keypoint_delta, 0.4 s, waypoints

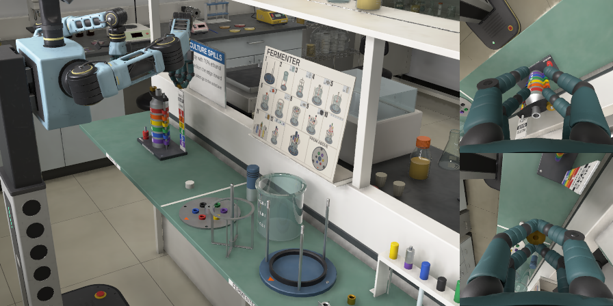R -180 604 1986, -5 99 -15, 63 15 76, 0, tips 20 -1 130, 19 5 130, -19 2 130, -19 -4 131. L -429 615 2149, 0 100 0, 6 0 100, 18, tips 19 17 131, 19 -17 131, -19 -17 131, -19 17 131. Base. Camera 925, 0 41 91, 100 0 0

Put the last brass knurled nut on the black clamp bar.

R499499499t499504498i500490496m500492496r500510495 L499500499501499500501499500i500499500m500500500r500500500 B501588499
